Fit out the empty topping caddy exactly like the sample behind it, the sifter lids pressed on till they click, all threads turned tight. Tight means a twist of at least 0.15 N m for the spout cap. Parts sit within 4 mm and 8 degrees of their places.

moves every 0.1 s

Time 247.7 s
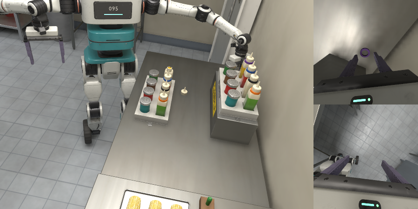C541 R391686521500600500403500474128e330637561 L649729579507599488588500548063e589650636

L500501499
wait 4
L500500499
hold
hold
hold
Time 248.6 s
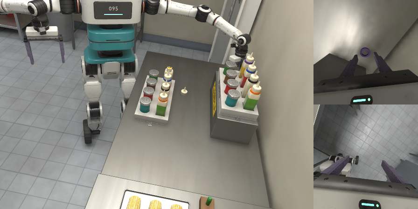C541 R391686521500600500403500474128e330637561 L649729579507599488588499548063e589650636

L499510499499500501500
L498520498
L499520499
L499513500500499500460
L499507500500499500460
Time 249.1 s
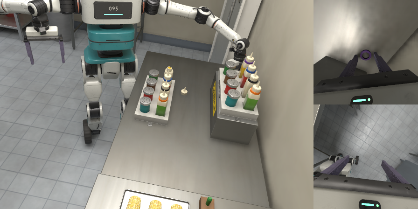C541 R391686521500600500403500474128e330637561 L649736578506599487588501548063e589652634

L500503500500500500460
hold
hold
L500500500500500500460
L500500500500500500490
L500500500500500500490
L500500500500500500490
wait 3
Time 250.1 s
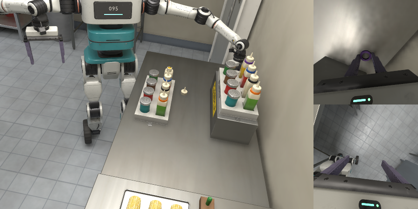C541 R391686521500600500403500474128e330637561 L649737578506599487588501548043e589653634

L497491500500500499500
L492483501501499499500
L476477504500497500500
L460474505500495500500
L448473507500493500500
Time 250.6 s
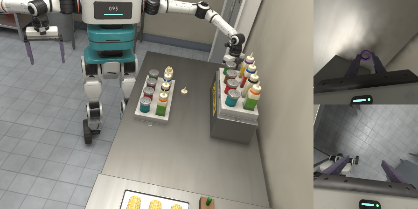C541 R391686521500600500403500474128e330637561 L639728579509599488585499552043e588647646

L441475507500491501500
L438478507500490502500
L437478505500489502500
L437478501501488502500
L438478496501487502500
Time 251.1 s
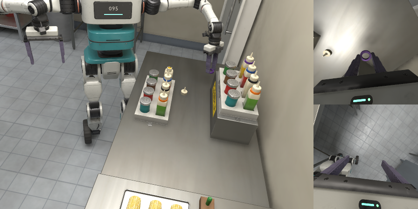C541 R391686521500600500403500474128e330637561 L605715581511599490574499568043e584641662

L439478491500487501500
L439477487500487501500
L440477482501487502500
L441478476501488502500
L443479472500489501500
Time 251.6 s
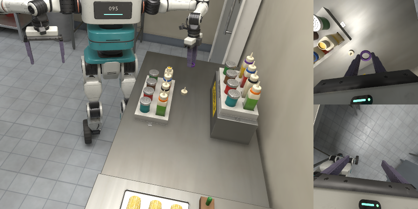C541 R391686521500600500403500474128e330637561 L573702573512599492555500584043e588645648

L445479471500490500500e504509433
L447480471500491501500
L450482472500492501500
L461493480500495501500e490494452
L477505488500497500500e494491476
